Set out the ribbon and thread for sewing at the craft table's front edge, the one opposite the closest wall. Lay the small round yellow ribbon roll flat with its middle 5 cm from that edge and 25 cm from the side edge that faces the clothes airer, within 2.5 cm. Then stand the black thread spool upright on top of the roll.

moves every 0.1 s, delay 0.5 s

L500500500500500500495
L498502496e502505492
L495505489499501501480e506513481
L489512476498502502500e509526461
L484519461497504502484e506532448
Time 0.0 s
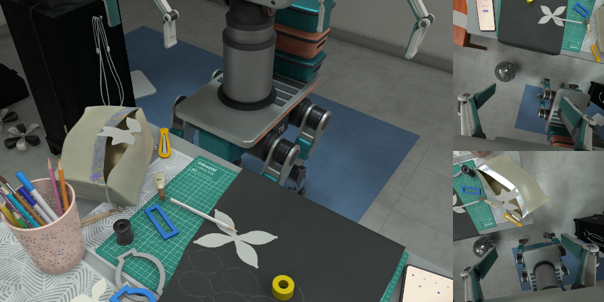C541 R458595452500600500419500559144e397532511 L560583421500600500419500559144e624503473

L479525451497505503500e498531443
L476527445496505504483e490526447
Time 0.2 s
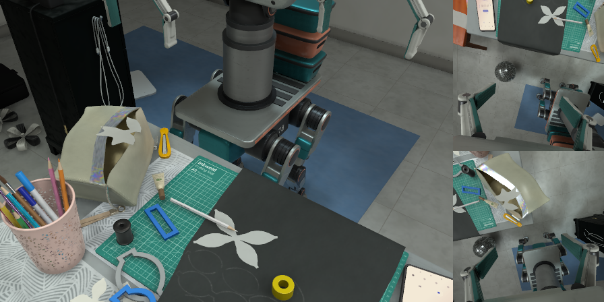C541 R458595452500600500419500559144e397532511 L560583421500600500419500559143e624503473

L475528444496505504500e485523451
L475527443495505504483
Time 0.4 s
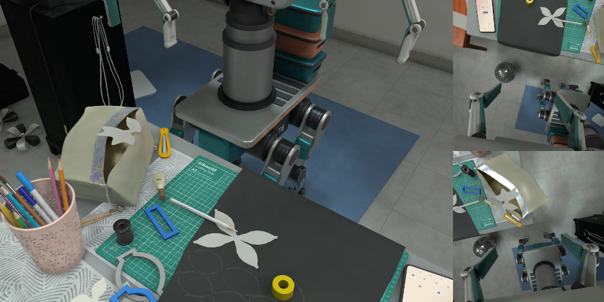C541 R458595452500600500419500559144e397532511 L559584418499600500419500559124e625504470

L475528443495505504500
L474528442495505505483
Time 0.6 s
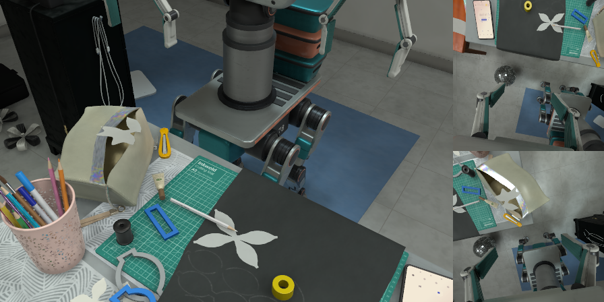C541 R458595452500600500419500559144e397532511 L556587411498600498421500561109e627509462

L474528443494505505500
L474528443494505505489
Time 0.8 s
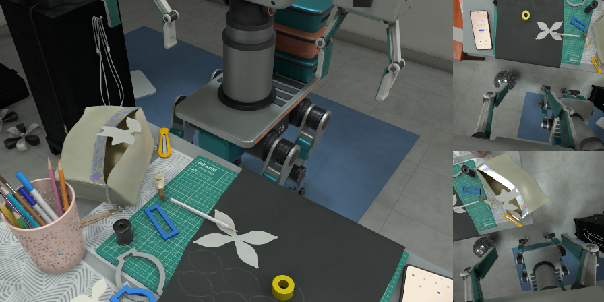C541 R458595452500600500419500559144e397532511 L551592402496600497423499564094e625514452

L475528443494506505500
L474529443495506504500
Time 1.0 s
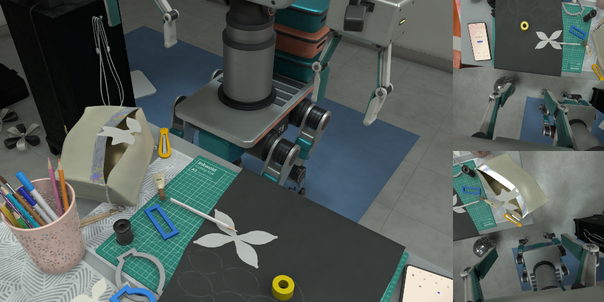C541 R458595452500600500419500559144e397532511 L547597392494600495425499566079e621517444

L475531444495506504500
L475533445494505505500
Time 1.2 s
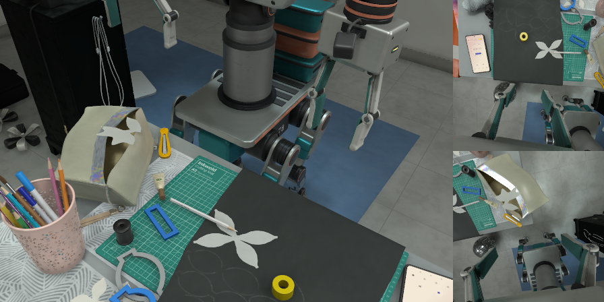C541 R458595452500600500419500559144e397532511 L543602382492599493427498568064e617520436

L477537451494505505500
L480540459494505505500
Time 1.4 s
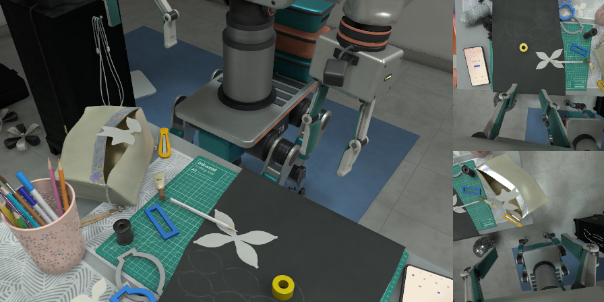C541 R458595452500600500419500559144e397532511 L539607372489599491429499570055e612523430

L485537472
L490529484
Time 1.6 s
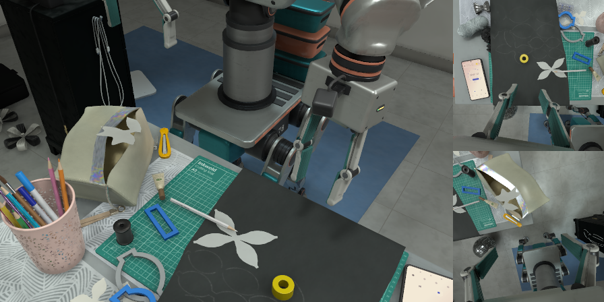C541 R458595452500600500419500559144e397532511 L534612363487599489431499573055e606526425

L494518493
L497508498498501501500
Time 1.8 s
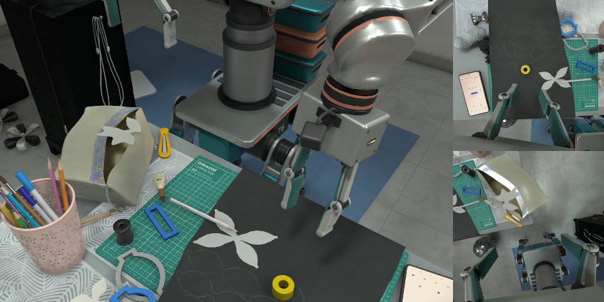C541 R458595452500600500419500559144e397532511 L530618353484598488434499575055e600529419

hold
hold
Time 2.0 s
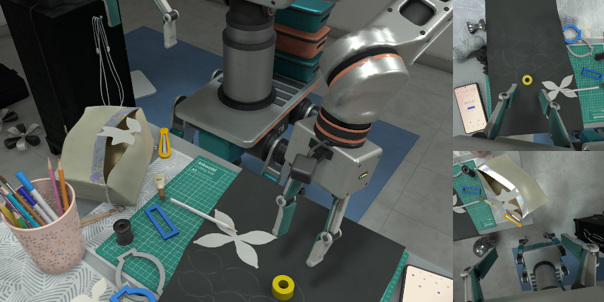C541 R458595452500600500419500559144e397532511 L527625346482597486436499577055e595534415

L500501500
L499506500
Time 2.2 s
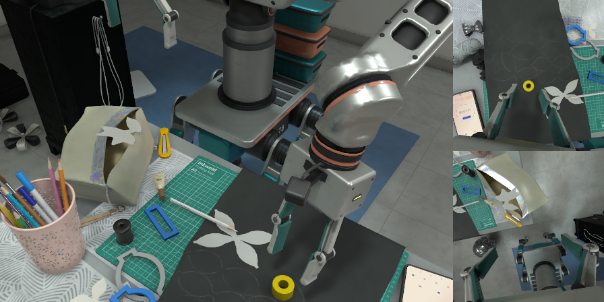C541 R458595452500600500419500559144e397532511 L526630344481597485436499577055e592537412

L499512500
L498520499
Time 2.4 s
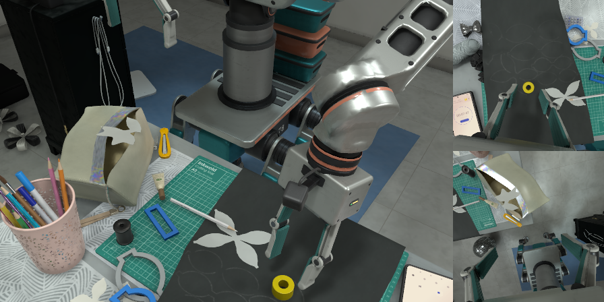C541 R458595452500600500419500559144e397532511 L525631344480597484437500577055e592538412

L497525498
L497524499
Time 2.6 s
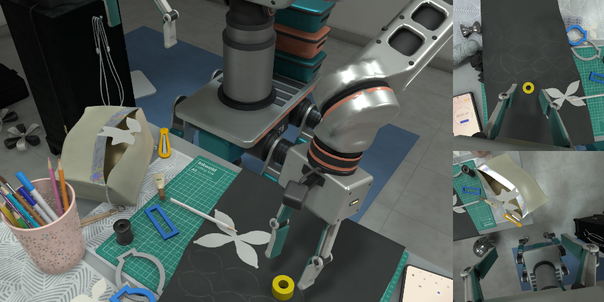C541 R458595452500600500419500559144e397532511 L525631344480597484437500578055e592538412

L498521499
L499515499
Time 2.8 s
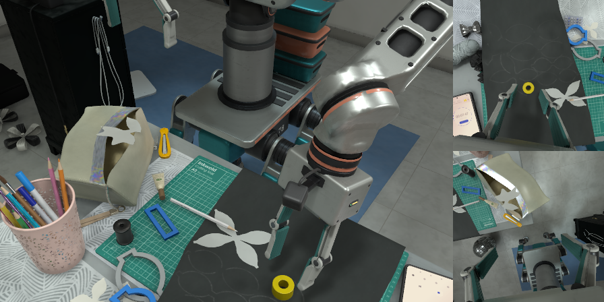C541 R458595452500600500419500559144e397532511 L525632344480597484437500578055e592538412

L499510499
hold
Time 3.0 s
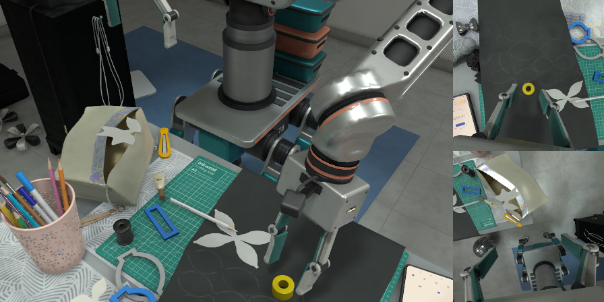C541 R458595452500600500419500559144e397532511 L525636344480597484437500578055e591539411

hold
hold
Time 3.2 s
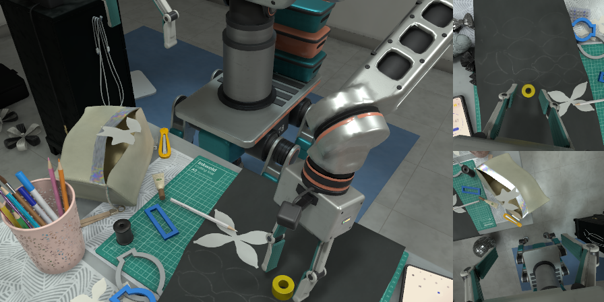C541 R458595452500600500419500559144e397532511 L524640343480597484437500578055e590541410

L500500500500500500460
L501500500500500500460
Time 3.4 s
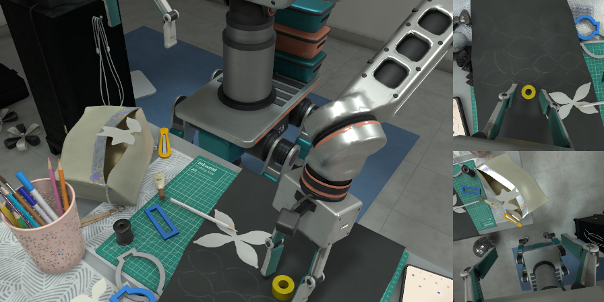C541 R458595452500600500419500559144e397532511 L524643343480597484437500578055e589542409

L500500500500500500460
L500500500500500500461
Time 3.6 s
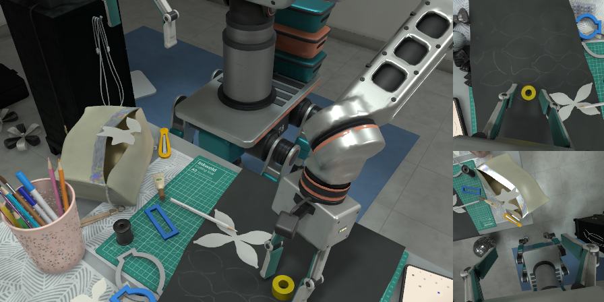C541 R458595452500600500419500559144e397532511 L524644343480597484437500578055e589543409

hold
hold
hold
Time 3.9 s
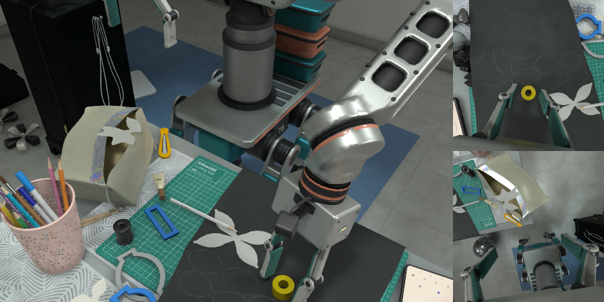C541 R458595452500600500419500559144e397532511 L524644343480597484437500578055e589543409

hold
L501495501
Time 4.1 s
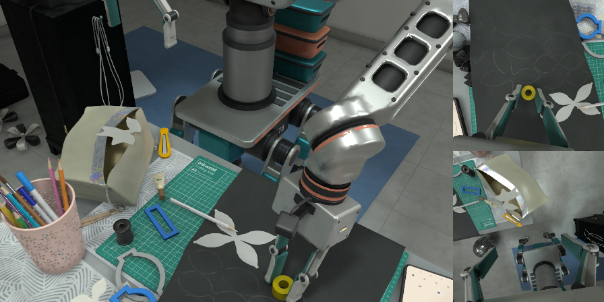C541 R458595452500600500419500559144e397532511 L524644343480597484437500578031e589543409

L501489502
L501477505
L500468511500501500500
L494465524500503500500
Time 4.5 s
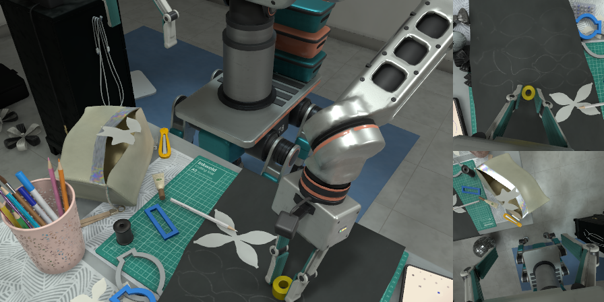C541 R458595452500600500419500559144e397532511 L524644343480597484437500578030e589543409

L488468539500505500500
L482478550501506500500
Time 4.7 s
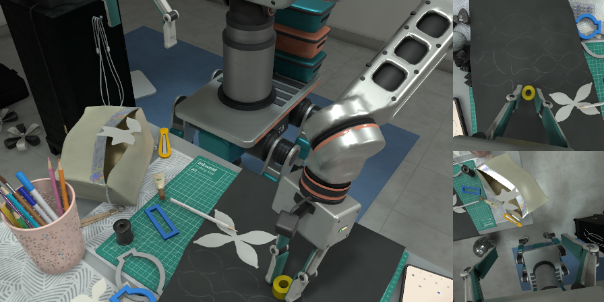C541 R458595452500600500419500559144e397532511 L524643343480597483437500578030e589543409

L478487556501506500500
L476496558501506499500
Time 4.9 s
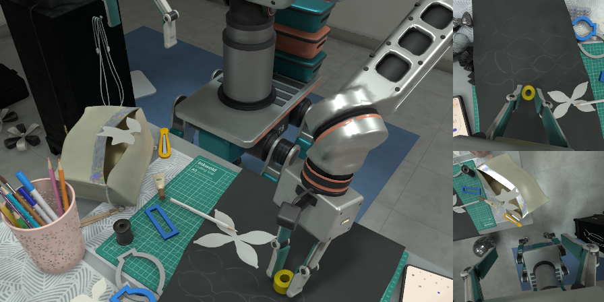C541 R458595452500600500419500559144e397532511 L524639344480596483437500578030e590541410

L474499559501507499500
L474500559501507500500
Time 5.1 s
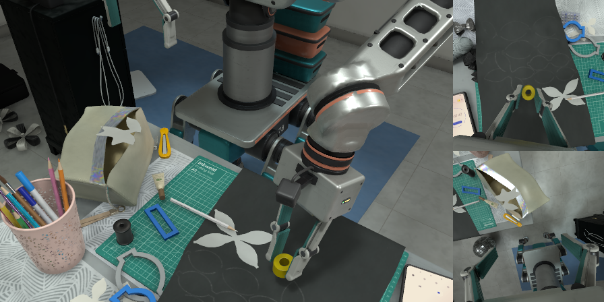C541 R458595452500600500419500559144e397532511 L523633348479596483439500579030e593538412

L474500559501507500500e491486504
L474500559501506500500
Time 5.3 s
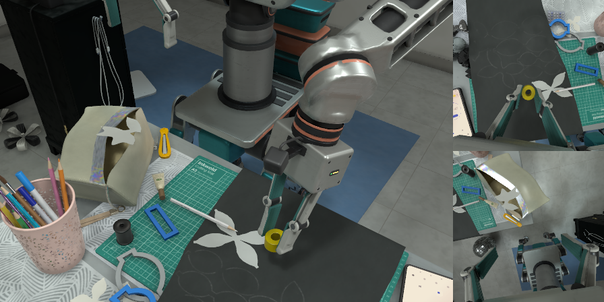C541 R458595452500600500419500559144e397532511 L520629357478596484441501581030e595534415

L474501559501506500500
L474503559501506500500e483489500
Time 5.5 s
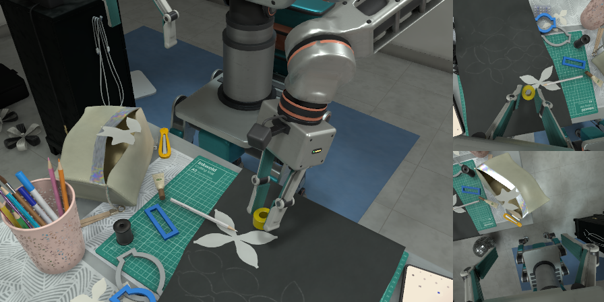C541 R458595452500600500419500559144e397532511 L516628367478596485444501583030e596530417

L476507557501507501500e483499496
L479515550501506501500e487512489
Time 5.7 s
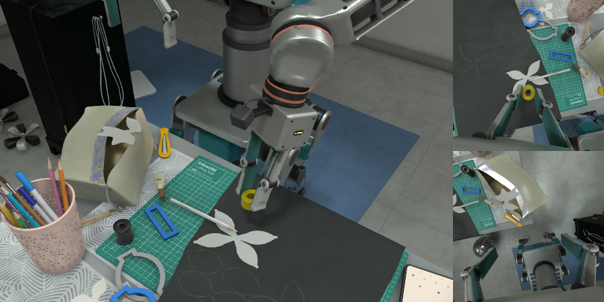C541 R458595452500600500419500559144e397532511 L511628378478596486448501585030e594527418

L483523540501505501500e484518486
L489524524e488518487
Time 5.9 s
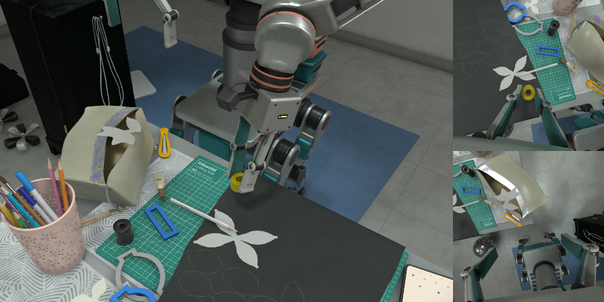C541 R458595452500600500419500559144e397532511 L506628388478597487451501587030e592524418

L495520512e494516490
L499512503e500511494
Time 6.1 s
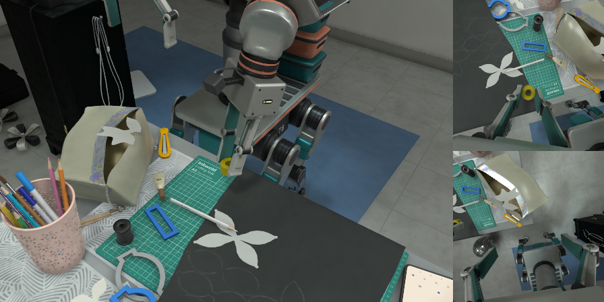C541 R458595452500600500419500559144e397532511 L502629398478597487454501589030e588521419

Le501507497
hold
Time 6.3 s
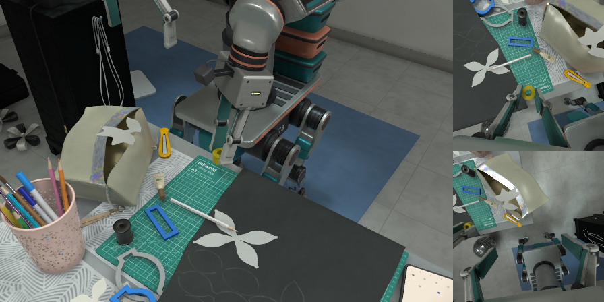C541 R458595452500600500419500559144e397532511 L498631407477597488457501590030e585522417

L500500500
hold
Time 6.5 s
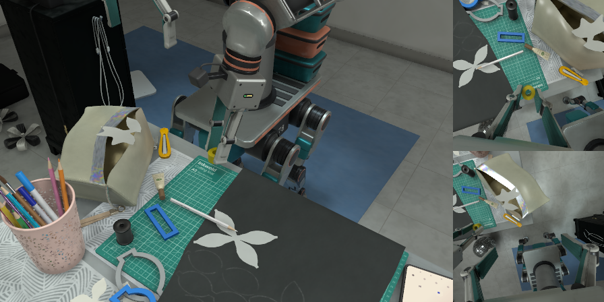C541 R458595452500600500419500559144e397532511 L496636411477597489459500591030e582525415

L500501500
L500505500
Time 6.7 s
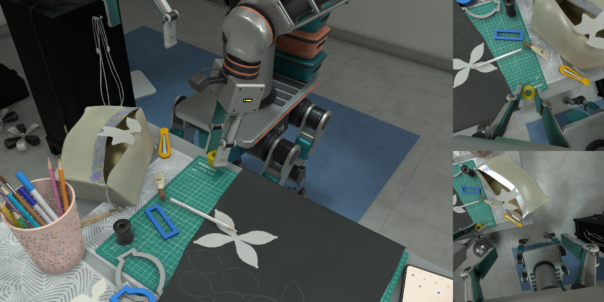C541 R458595452500600500419500559144e397532511 L496638411476597490459500591030e582528414

L500510499
L500514499
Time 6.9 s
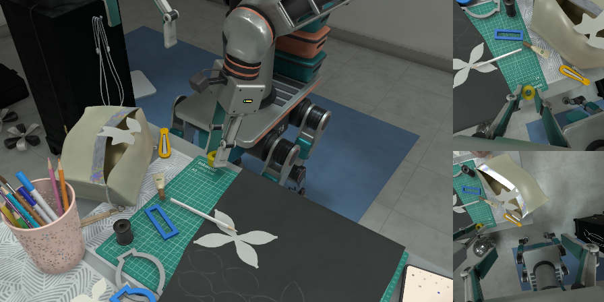C541 R458595452500600500419500559144e397532511 L496638411476597490459500591030e582528413

L499515499
L499512499
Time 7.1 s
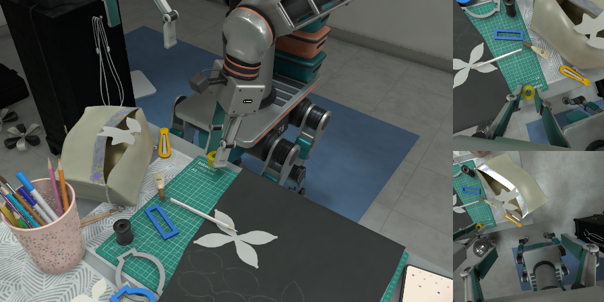C541 R458595452500600500419500559144e397532511 L496638411476597490459500591030e582528413

L499508499
L500505500
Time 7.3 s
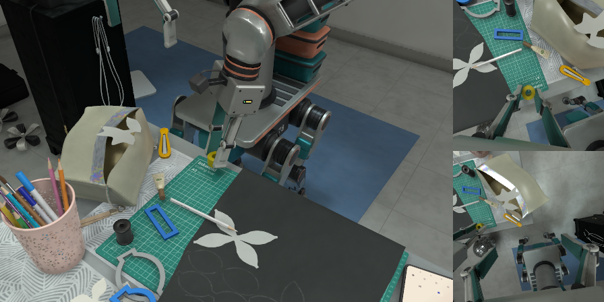C541 R458595452500600500419500559144e397532511 L496639411476597490459500591030e582528413

hold
hold
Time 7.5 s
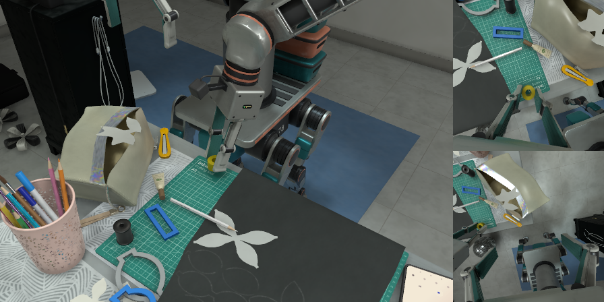C541 R458595452500600500419500559144e397532511 L496641411476597490459500591030e581530413

hold
L500501500500500500525
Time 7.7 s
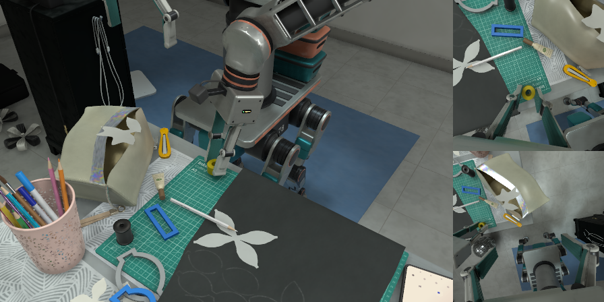C541 R458595452500600500419500559144e397532511 L496643411476597490459500591030e580531412

hold
hold
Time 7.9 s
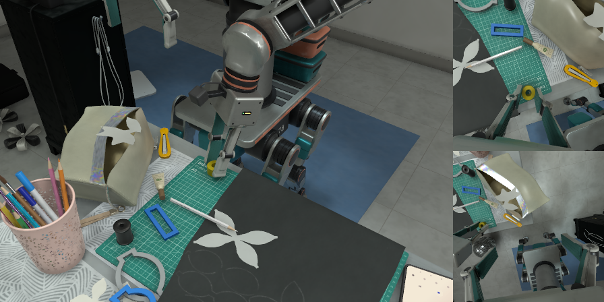C541 R458595452500600500419500559144e397532511 L496644411476597489459500591030e580531411

hold
hold
hold
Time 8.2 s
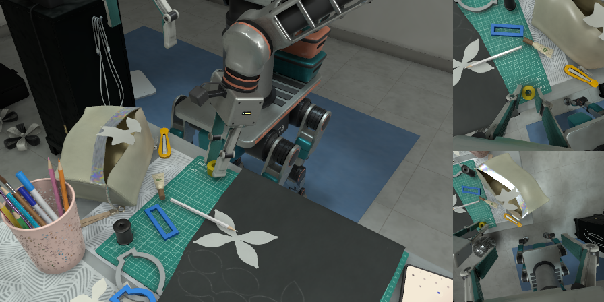C541 R458595452500600500419500559144e397532511 L496644411476596489459500591030e580531411

hold
hold
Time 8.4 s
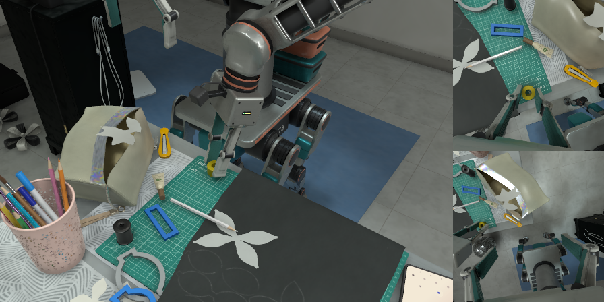C541 R458595452500600500419500559144e397532511 L496644411476596489459500591038e580531411

L501493500
L501485500
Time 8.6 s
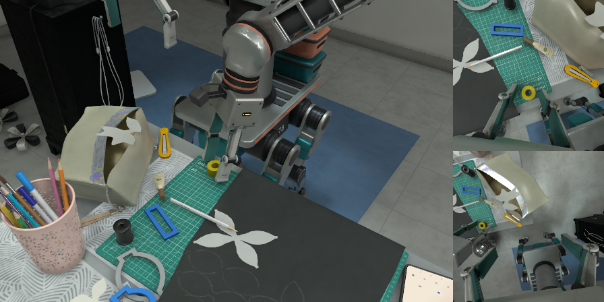C541 R458595452500600500419500559144e397532511 L496644411476597489459500591055e580531411

L497472494499502501500e511491507
L490464485499503502500e512491507
L479464472499505503500e506496503
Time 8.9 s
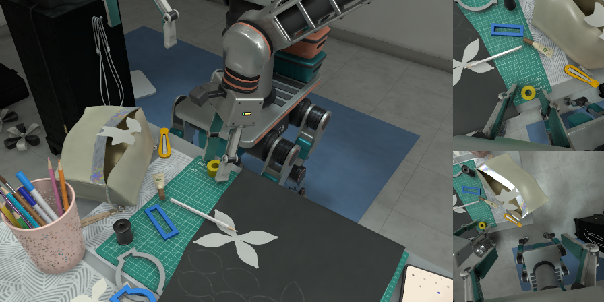C541 R458595452500600500419500559144e397532511 L496644411476596489459500591055e580531411

L471471463499507504500
L464480457499508505500
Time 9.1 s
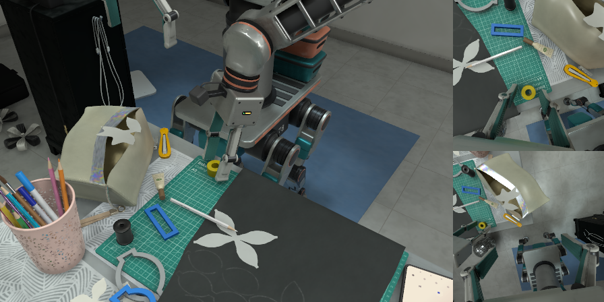C541 R458595452500600500419500559144e397532511 L496643411476596489459500591055e580531412

L461486454498508506500
L460490453498508507500
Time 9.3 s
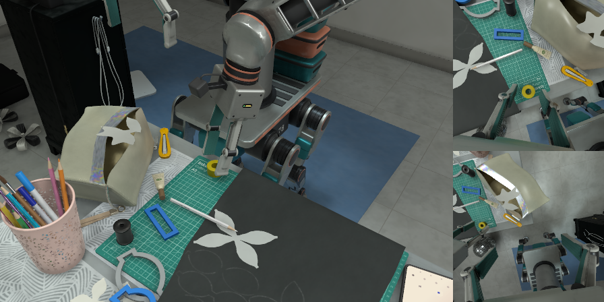C541 R458595452500600500419500559144e397532511 L495638410475596489460500592055e581529413

L460493453498508507500
L460496452498508507500
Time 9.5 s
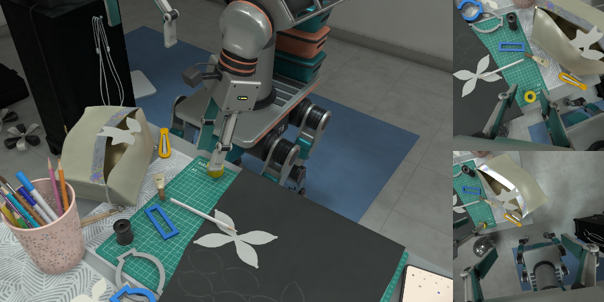C541 R458595452500600500419500559144e397532511 L492631405473596489463500593055e583528414

L460499453497508507500e474528487
L462503457497507507500
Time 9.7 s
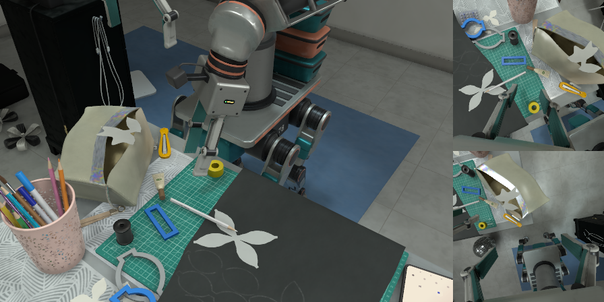C541 R458595452500600500419500559144e397532511 L485628397470595490467499595055e582529413

L467507463498507506500
L477510475
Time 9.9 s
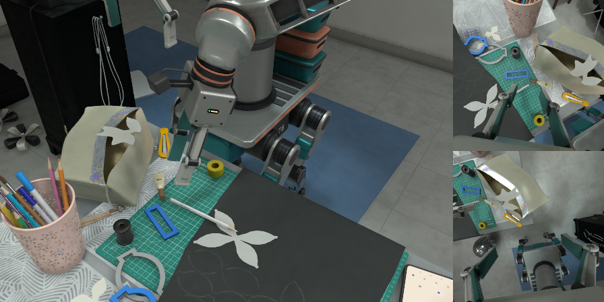C541 R458595452500600500419500559144e397532511 L479626389466594491472499596055e578531411

L486511486498502503500
L494509495
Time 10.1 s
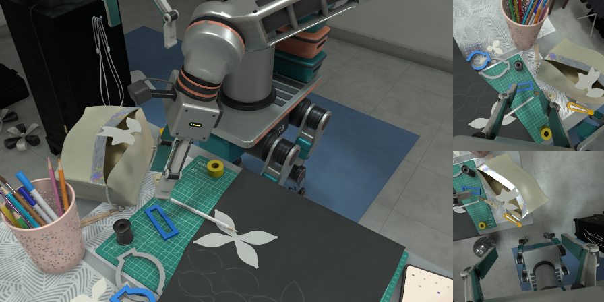C541 R458595452500600500419500559144e397532511 L472626381462592492477499597055e573535409

hold
hold
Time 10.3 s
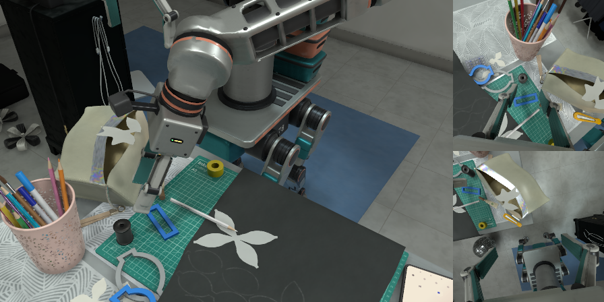C541 R458596452500600500419500559144e397532511 L465626373459591493482499598055e569540407

L500501500500500500500
L500500500
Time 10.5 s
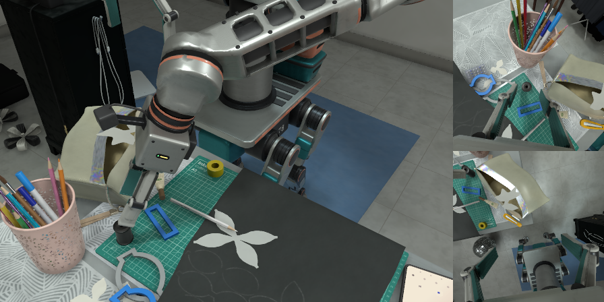C541 R458595452500600500419500559144e397532511 L461628369457590494485499599055e564545405

hold
L500501500
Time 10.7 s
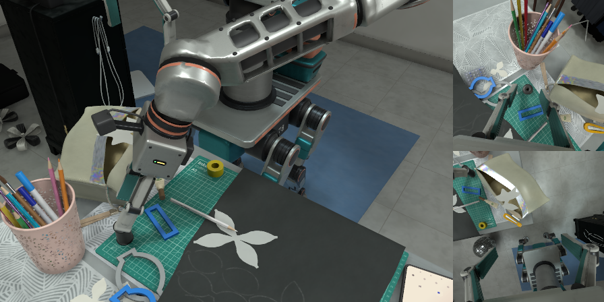C541 R458595452500600500419500559144e397532511 L460630368456589493485500599055e563546405

L499505500
L498511500
